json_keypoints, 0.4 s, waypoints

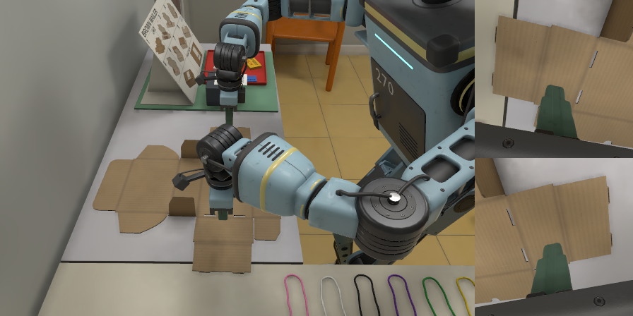R 492 -174 87, 2 5 -100, -19 -98 -6, 0. L 560 166 88, -1 -4 -100, -18 -98 4, 0. Base. Camera 623 680 733, -13 -73 -67, -98 17 1
{"right": {"points": [490.0, -181.0, 206.6, 494.2, -164.7, 87.4, 490.4, -184.3, 86.2]}, "left": {"points": [561.3, 171.0, 207.9, 558.7, 155.9, 88.5, 562.2, 175.5, 87.6]}, "base": [0.0, 0.0, 0.000]}

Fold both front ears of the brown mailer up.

{"right": {"points": [396.5, -176.3, 170.3, 398.6, -166.0, 50.4, 394.7, -185.7, 50.3]}, "left": {"points": [471.5, 202.9, 171.1, 469.5, 193.6, 51.1, 473.0, 213.3, 51.2]}}
